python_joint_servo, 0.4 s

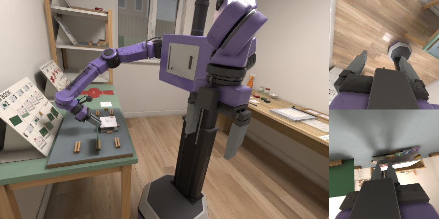R joints 75 32 60 52 -13 -113 66, 439 -271 829, -69 22 -69, -31 -95 0, 21. L joints 156 -5 -32 112 37 -61 -25, 426 418 1112, 0 0 -100, 0 -100 0, 94. Torso joints 833. Base. Camera 704 587 1294, -60 -70 -38, -78 62 10
right.servo_j([1.313, 0.558, 1.052, 0.911, -0.223, -1.980, 1.153])
right.gripper.move(0.021)
left.servo_j([2.730, -0.080, -0.563, 1.949, 0.643, -1.062, -0.442])
left.gripper.move(0.094)
torso.move(0.833)
base.move(0.000, 0.000, 0.000)

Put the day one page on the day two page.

right.servo_j([1.298, 0.545, 1.051, 0.892, -0.226, -1.970, 1.140])
right.gripper.move(0.000)
